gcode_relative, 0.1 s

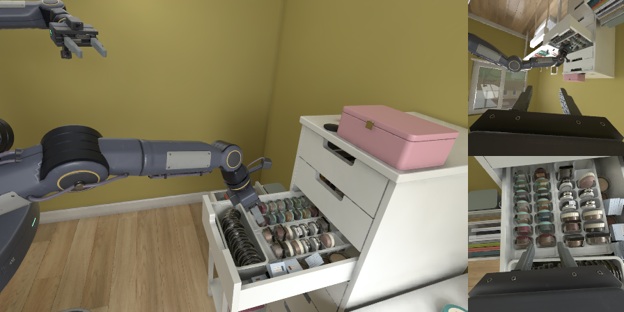R 782 -96 918, 48 0 -88, 1 -100 0, 46. L 371 212 1309, 49 -78 -38, 85 53 0, 54. Camera 507 -631 1393, 30 84 -45, 95 -31 7

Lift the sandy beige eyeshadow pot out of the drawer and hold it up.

T1 G91 G1 X2.3 Y0.1 Z-5.3
